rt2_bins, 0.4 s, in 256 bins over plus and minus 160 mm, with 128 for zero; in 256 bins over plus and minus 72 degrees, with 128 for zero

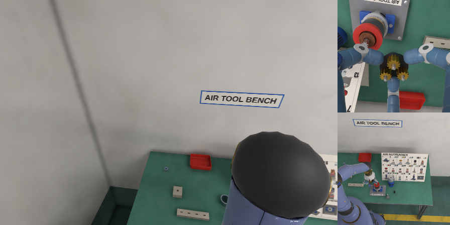R 254 -239 174, 0 -1 -100, 72 69 0, 32, tips 0 -23 131, 21 11 131, -22 12 132. Base. Camera 26 125 789, 83 -25 -50, -28 -96 0

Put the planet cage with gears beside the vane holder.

0 170 180 109 128 128 143 226 128 128 128 128 128 128 128 128 128 128 128 128
